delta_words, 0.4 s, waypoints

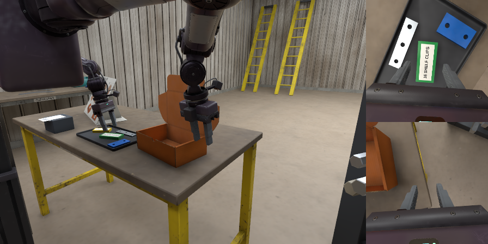R 56 238 634, 15 98 14, 68 0 -73, 40. L -365 315 1036, 22 97 -7, -29 0 -96, 68. Base. Camera 1181, -1 28 96, 100 2 0

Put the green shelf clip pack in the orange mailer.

R right 0 L left 1 down 47 away 1 tipaway 0 B500500500
